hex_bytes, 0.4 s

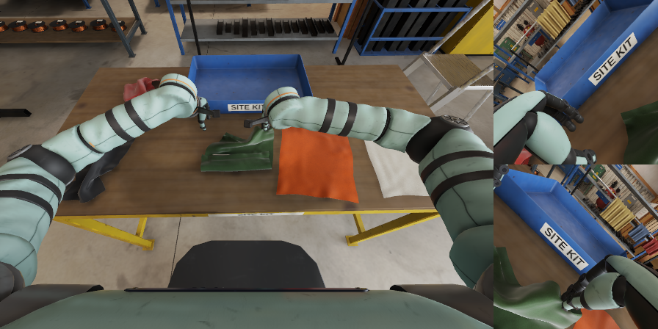R 60 461 421, -5 100 5, 0 -5 100, 0, tips 12 35 106, 18 40 105, 4 42 106. L -133 449 431, 3 100 0, 1 0 -100, 36, tips 11 -14 103, 19 -64 106, 2 -63 106. Base. Head 0 55. Camera 557, 0 86 52, 100 0 0

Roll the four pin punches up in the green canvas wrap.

7E89549227D07F87FDFF580080080080080080080080080082C67B93F8008008009098067EC809800800800800800800800800800800800
